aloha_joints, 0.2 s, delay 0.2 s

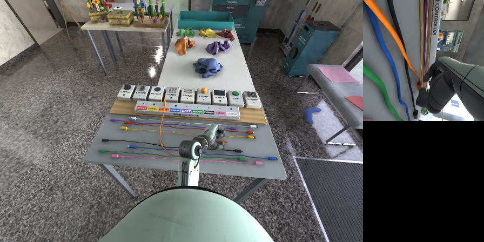R joints -1 -5 127 -40 -69 -27, 541 -158 18, 11 -81 -57, 99 9 6, 8, tips 23 37 128, 24 76 131, 8 52 89, -14 49 80. Torso joints 503. Base. Camera 106 8 678, 63 7 -77, 11 -99 0
[-0.020, -0.084, 2.213, -0.705, -1.212, -0.476, 0.07, 0.023, 0.037, 0.128, 0.024, 0.076, 0.131, 0.008, 0.052, 0.089, -0.014, 0.049, 0.080, 0.503, 0.000, 0.000, 0.000]

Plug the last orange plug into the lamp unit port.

[-0.017, -0.097, 2.189, -0.712, -1.182, -0.452, 0.07, 0.023, 0.037, 0.128, 0.024, 0.076, 0.131, 0.008, 0.052, 0.089, -0.014, 0.049, 0.080, 0.503, 0.000, 0.000, 0.000]
